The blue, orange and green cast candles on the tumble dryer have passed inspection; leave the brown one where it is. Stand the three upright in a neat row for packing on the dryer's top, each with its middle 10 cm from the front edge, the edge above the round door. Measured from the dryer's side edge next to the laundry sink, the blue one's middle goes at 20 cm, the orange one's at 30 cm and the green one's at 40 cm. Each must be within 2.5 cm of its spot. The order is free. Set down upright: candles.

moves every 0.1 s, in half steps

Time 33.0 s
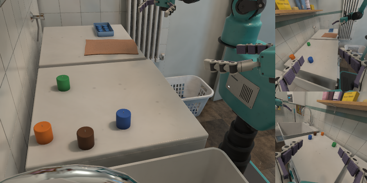C534 R521571506451524416414501550116e589478526 L554563376445533577580493560116e627473385

R502498501 L503498499
R503502499 L503502499
R503514499e498518499 L502514501e498518499
R503530499e500534500 L502530501e500536500
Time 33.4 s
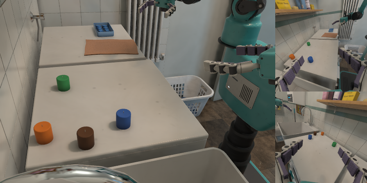C534 R521572506451524416414501551116e589479527 L554564376445533577579493560116e627474385

R502548501e497552501 L502548501e498552499
R502560501e492562507 L503562499e494560490
R502562501e489562508 L503562499e494560490
R502560501e492560507 L503560499e494558490
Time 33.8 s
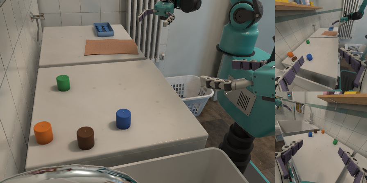C534 R521583506451524416414501551116e588488527 L554575376445533577579492560116e627483384

R502552501e496554503 L502550501e499554497
R503550499e500554500 L502550501e498554499
R503548499e501554498 L502550501e500554500
R503546499e504552495 L502548501e501554503
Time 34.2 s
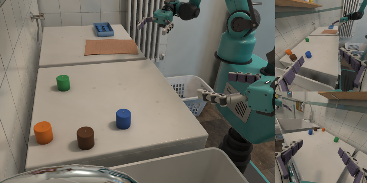C534 R521592506451524416414501550116e588498527 L554584376445533577579492560116e626492384

R502536501e510544489 L502536501e506548510
R502520501 L502520501
hold
hold
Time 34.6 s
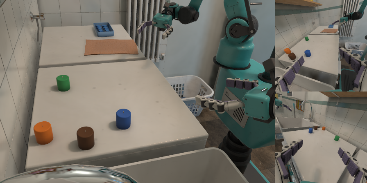C534 R521596506451524416414501550116e590503526 L554588376445533577580492560116e627498386

L503498499
hold
hold
hold
L477508511497494496500
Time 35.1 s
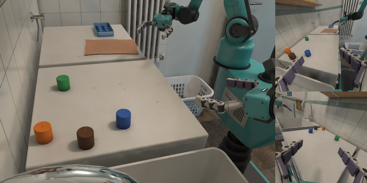C534 R521596506451524416414501550116e589503526 L554588376445533577579492560116e627498386

L449518523493488492482
L426526534486480482500
R502498501 L417528536482472478500
L416530538477468474500
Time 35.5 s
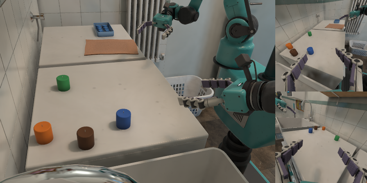C534 R521596506451524416414501551116e589503526 L542593381440544567571490570098e626497390

L415532535477464474500
L415534535475464473500
L415536535477464474500
L416536533475464473500
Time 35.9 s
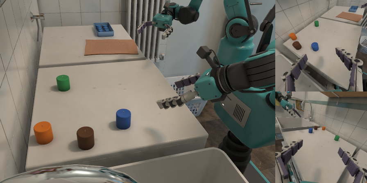C534 R521596506451524416414501551116e589503526 L529598386438560551557489582098e628495399

L418538534477464474500
L418540532477464474500
L420544533477464474500
L421548531476466475500
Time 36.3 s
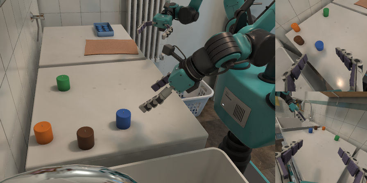C534 R521596506451524416414501551116e589503526 L513607393442577527535494594098e624495404

L425552528477468478500
L436554523484476483500
L450552516
L472536509
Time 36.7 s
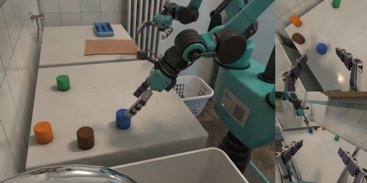C534 R521597507451524416414501551116e589503526 L502616396447584512522500597098e613498405

hold
hold
hold
hold
L501498498
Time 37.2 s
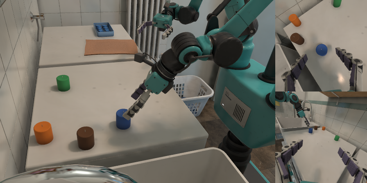C534 R521596507451524416414501551116e589503526 L501617397447584512522500597098e610500405

L496508500
L489528504
L481548507
L474562508
